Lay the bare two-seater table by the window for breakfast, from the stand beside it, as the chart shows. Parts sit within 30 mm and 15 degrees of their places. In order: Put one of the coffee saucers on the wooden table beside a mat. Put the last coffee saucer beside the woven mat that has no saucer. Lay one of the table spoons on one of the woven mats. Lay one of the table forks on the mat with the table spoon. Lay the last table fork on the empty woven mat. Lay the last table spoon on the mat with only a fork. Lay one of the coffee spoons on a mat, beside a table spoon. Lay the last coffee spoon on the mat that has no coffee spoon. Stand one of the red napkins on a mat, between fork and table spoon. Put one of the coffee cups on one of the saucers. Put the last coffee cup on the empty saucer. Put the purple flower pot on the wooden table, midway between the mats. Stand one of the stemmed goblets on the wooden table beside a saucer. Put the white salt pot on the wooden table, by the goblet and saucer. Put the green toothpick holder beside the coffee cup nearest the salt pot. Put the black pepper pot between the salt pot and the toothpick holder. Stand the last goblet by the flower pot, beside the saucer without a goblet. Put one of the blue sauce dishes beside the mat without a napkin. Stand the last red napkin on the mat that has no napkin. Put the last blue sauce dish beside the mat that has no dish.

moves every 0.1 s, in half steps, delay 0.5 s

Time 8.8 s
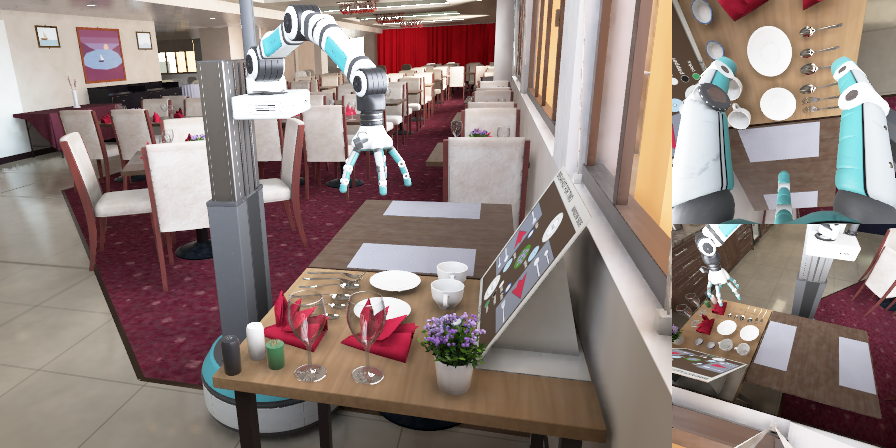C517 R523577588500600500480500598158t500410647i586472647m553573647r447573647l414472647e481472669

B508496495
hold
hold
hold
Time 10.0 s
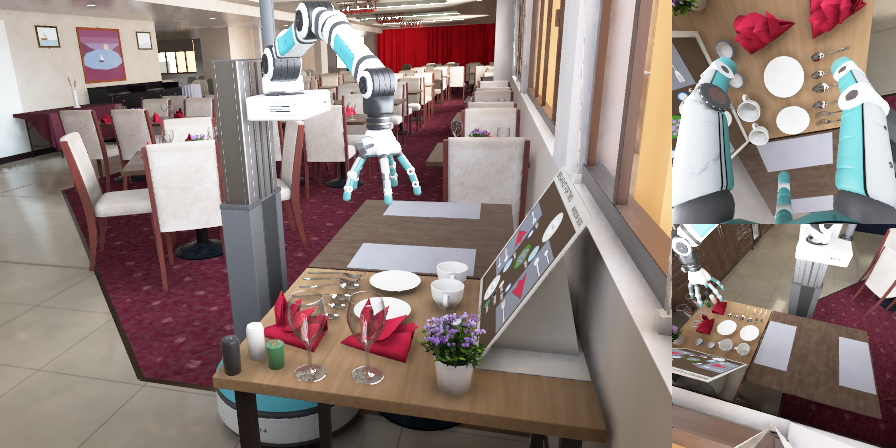C517 R525577570500600500486500599158t500410647i586472647m553573647r447573647l414472647e488473656

R499524504e500530500
R499532504e500538500
R497538503e500544500
R497546503e501548498
R497550503e501552498
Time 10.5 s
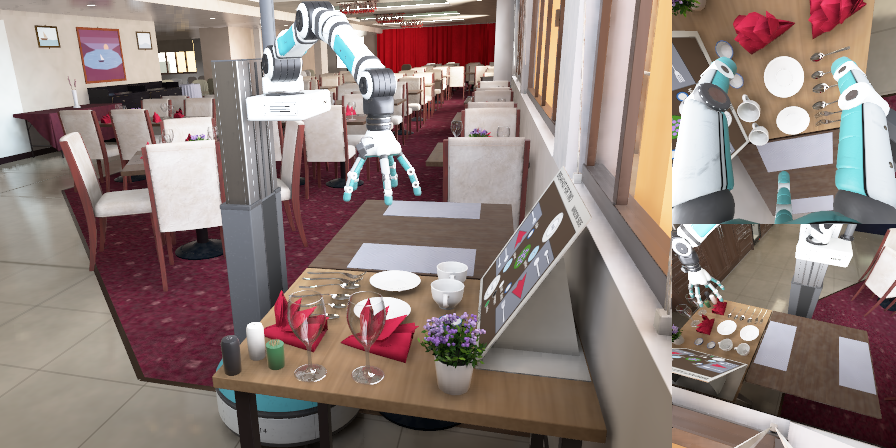C517 R525578570500600500486500599158t500410647i586472647m553573647r447573647l414472647e488475655

R500548503e501550498
R499542502e501546498
R499536502e500540500
R497532503e500538500
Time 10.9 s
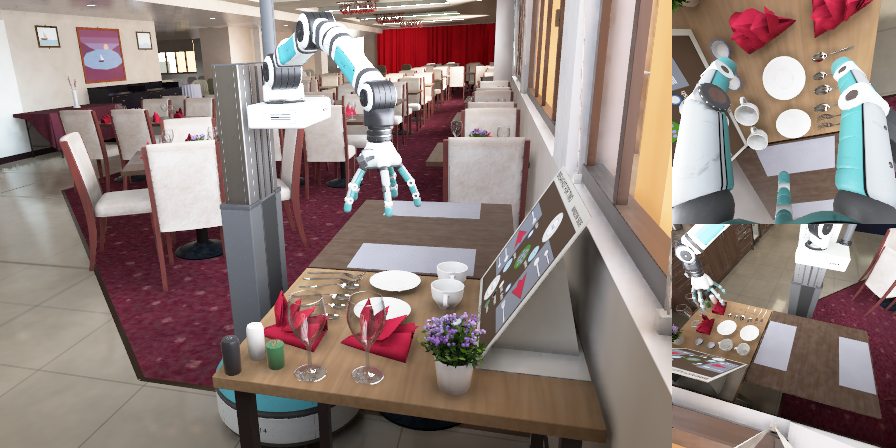C517 R525586570500600500486500599158t500410647i586472647m553573647r447573647l414472647e488484656

R499536504e500542500
R499544504e501548498
R499542502e501546498
R499536502e501542498
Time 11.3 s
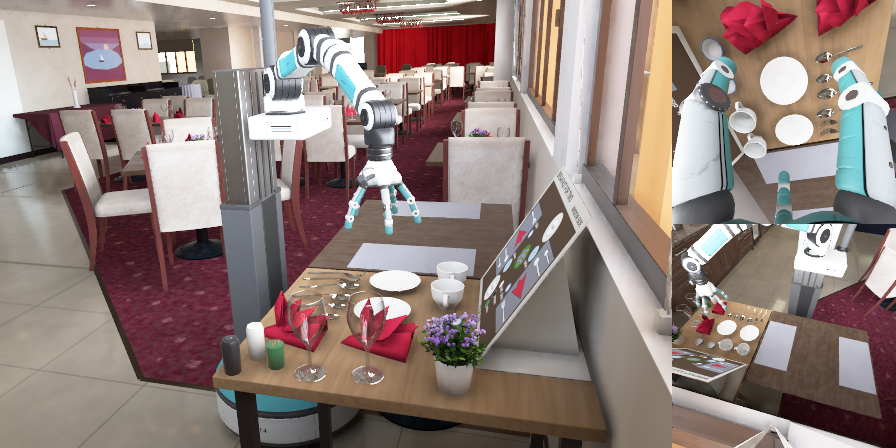C517 R525597570500600500486500599158t500410647i586472647m553573647r447573647l414472647e488493655

R499534502e500540500
R497538503e500542500
R497536503e500542500
R499542502e500546500
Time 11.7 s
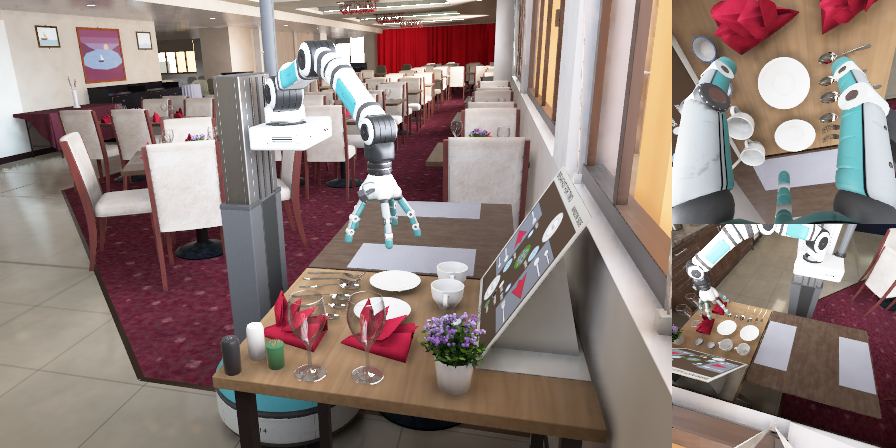C517 R525605570500600500486500599158t500410647i586472647m553573647r447573647l414472647e488500655

R500538503e501544498
R500538503e500542500
R499536502e500540500
R497536503e500540500
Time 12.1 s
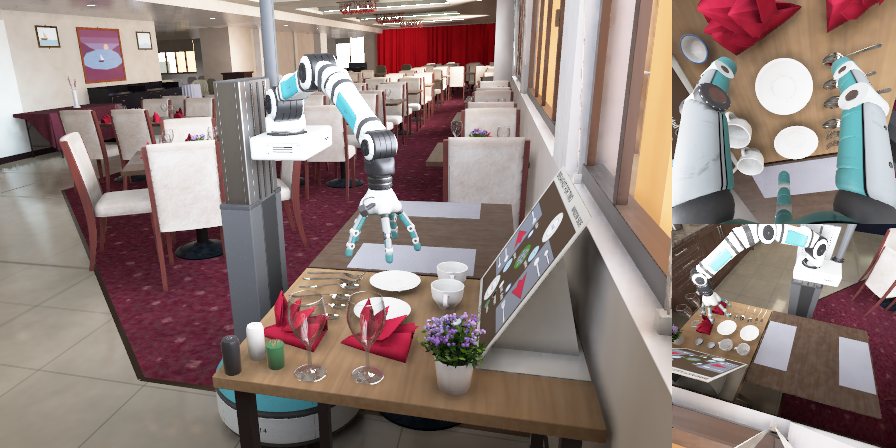C517 R525615570500600500486500599158t500410647i586472647m553573647r447573647l414472647e488511655

R497536503e500540500
R499538502e500542500
R499536502e500540500
R499534502e500540500
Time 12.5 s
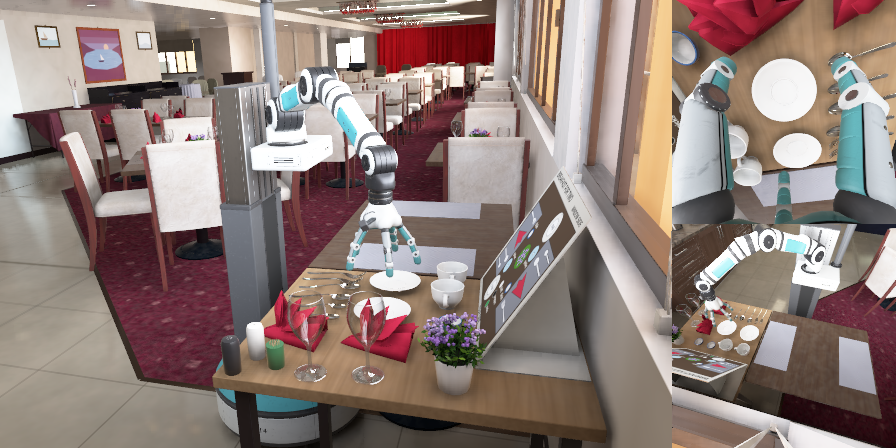C517 R525622570500600500486500599158t500410647i586472647m553573647r447573647l414472647e488518655

R500532503e500538500
R499528504e500534500
R497518503e499528502
R499508502
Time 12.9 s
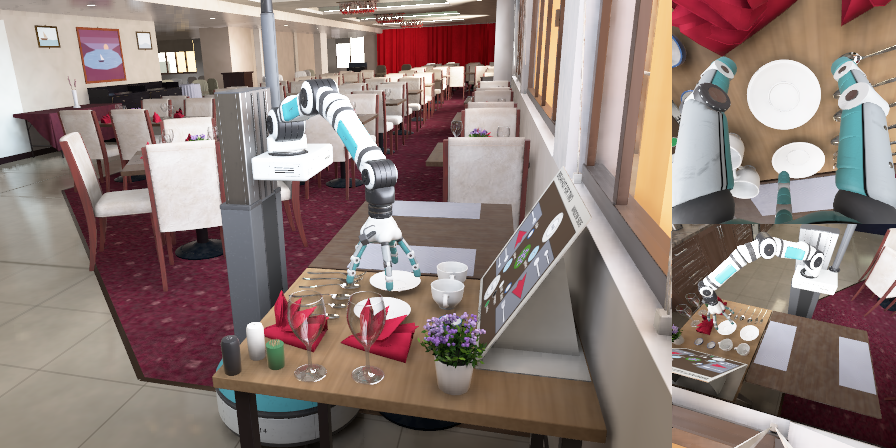C517 R525631570500600500486500599158t500410647i586472647m553573647r447573647l414472647e488527655

hold
hold
hold
hold
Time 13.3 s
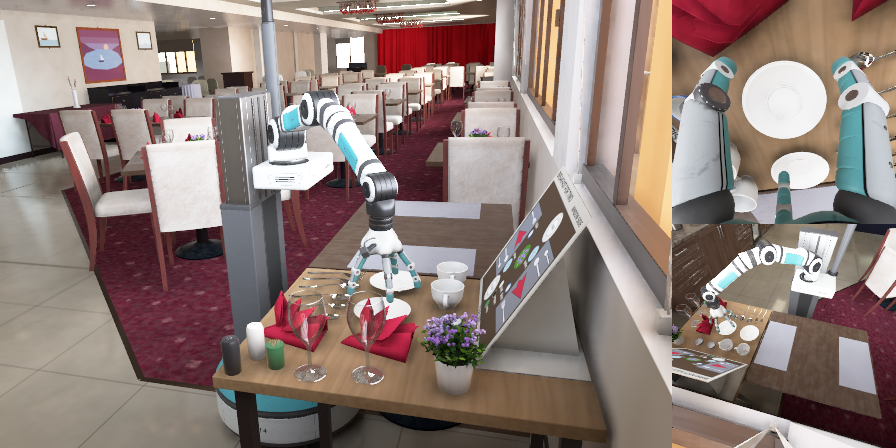C517 R525639570500600500486500599158t500410647i586472647m553573647r447573647l414472647e488536656

R497514503
R497530503
R497546503
R497552503
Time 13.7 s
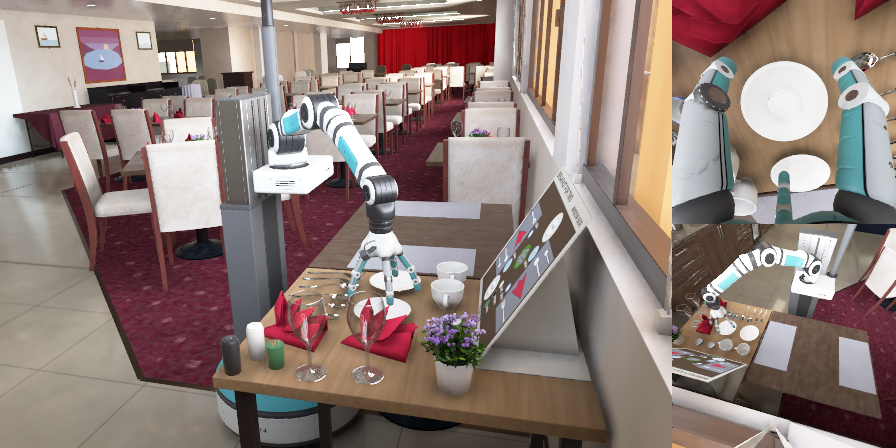C517 R525640570500600500486500599158t500410647i586472647m553573647r447573647l414472647e488536656

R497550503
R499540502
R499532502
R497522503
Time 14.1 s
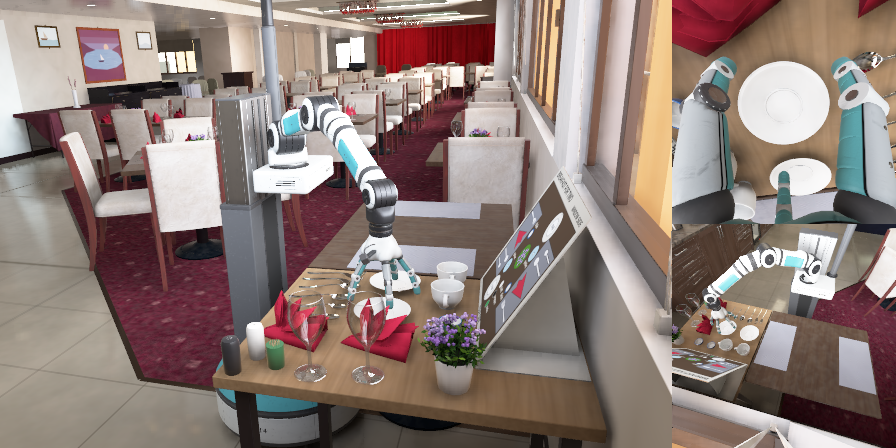C517 R525645570500600500486500599158t500410647i586472647m553573647r447573647l414472647e488540655

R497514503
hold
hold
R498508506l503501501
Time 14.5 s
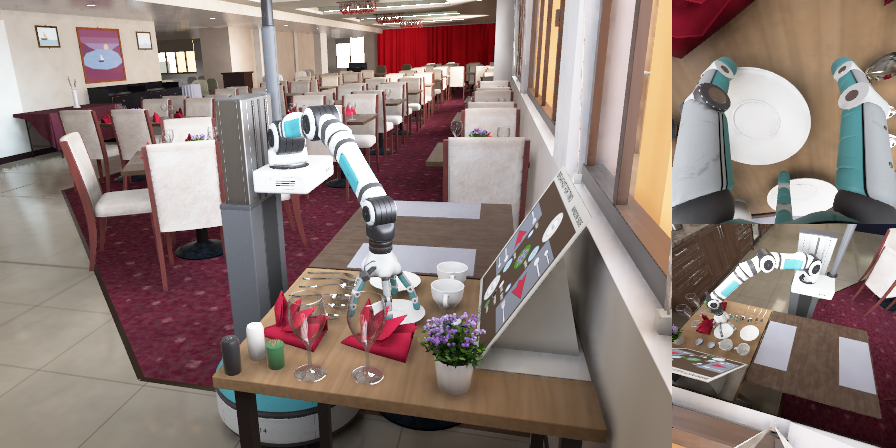C517 R525654570500600500486500599158t500410647i586472647m553573647r447573647l414472647e489545653

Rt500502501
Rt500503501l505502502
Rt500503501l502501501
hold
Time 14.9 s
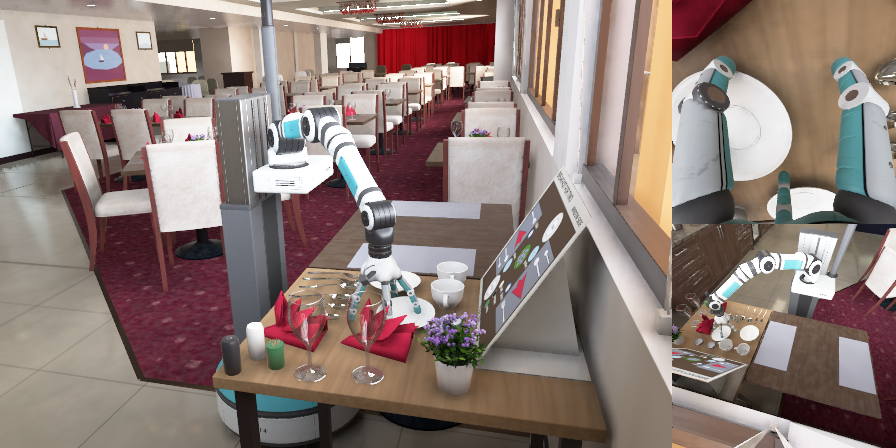C517 R525656570501600498486502599158t500409646i586472647m553573647r447573647l412471646e489546653

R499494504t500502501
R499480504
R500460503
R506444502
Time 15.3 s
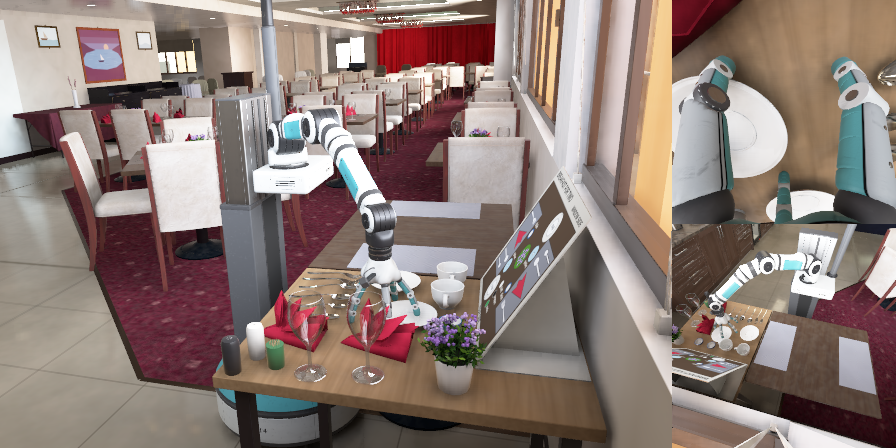C517 R525658570501600499487501599158t500409646i586472647m553573647r447573647l414472646e489547653

R513442506t500499500
R516452505500510500500
R515466504500524500500t500499499l499500500
R512476504500532500500
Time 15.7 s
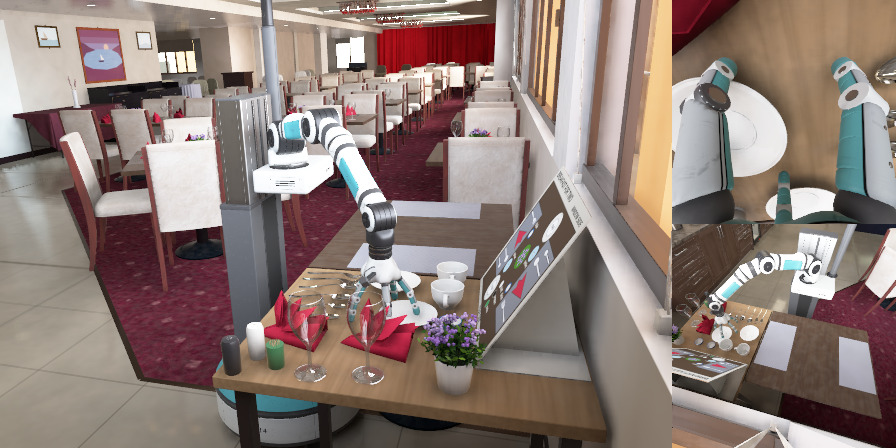C517 R525656570500600500486500599158t500411647i586472647m553573647r447573647l414472646e489546653

R513478506500534500500
R515480507500534500500
R516480505500534500500l501500500
R516482505502534501500
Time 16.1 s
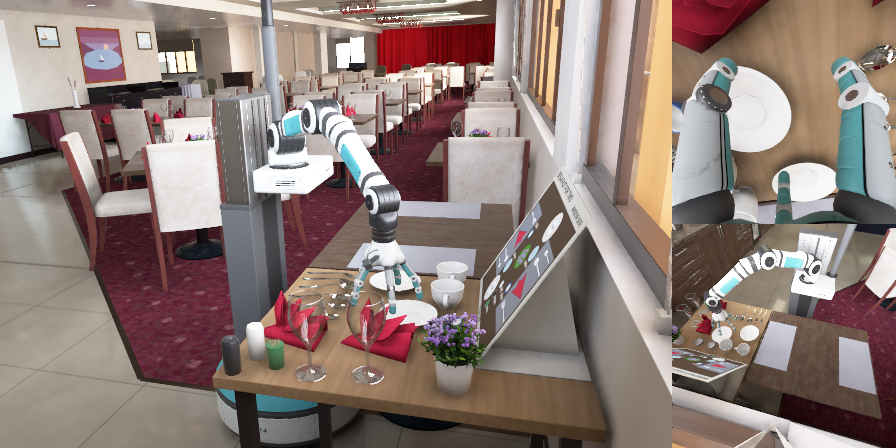C517 R528645571500600500492500600158t500411647i586472647m553573647r447573647l415472647e489539655

R516484505502534501500
R516484505500534500500
R518484507500534500500
R518484507500534500500
